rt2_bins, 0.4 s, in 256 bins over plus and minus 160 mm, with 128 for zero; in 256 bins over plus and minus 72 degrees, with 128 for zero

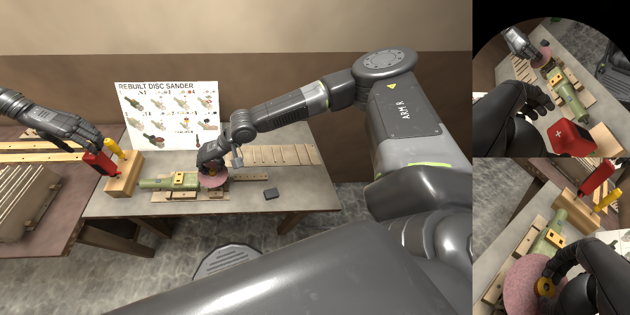R 389 -34 127, 0 0 -100, 26 96 0, 21, tips 14 28 124, 24 64 125, 6 63 125, -10 40 58, -21 40 53. L 494 319 251, 0 0 -100, 35 94 0, 62, tips 15 -8 124, 21 -85 125, 4 -86 125, -12 -86 122, -28 -88 109. Base. Head -17 53. Camera 67 -21 636, 56 -18 -81, -30 -95 0

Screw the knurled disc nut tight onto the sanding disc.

0 128 128 127 128 128 83 239 128 128 128 128 128 128 128 128 128 127 129 126 128 128 128 128 128 128 128 128 128 89 128 128 128 128 128 128 128 128 128 128 128 128 128 128 128 128 128 128 128 128
